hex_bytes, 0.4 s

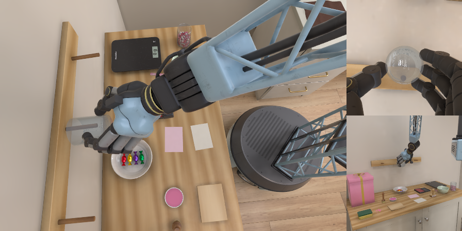R -174 468 137, -75 65 -9, 12 1 -99, 57, tips 0 -42 176, 30 34 178, 0 39 178, -30 25 178. Camera 777, 0 94 33, 100 0 0

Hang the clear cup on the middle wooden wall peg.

8047F88057EF7F68149ED80077F81380084680C80084E80D80084D80F
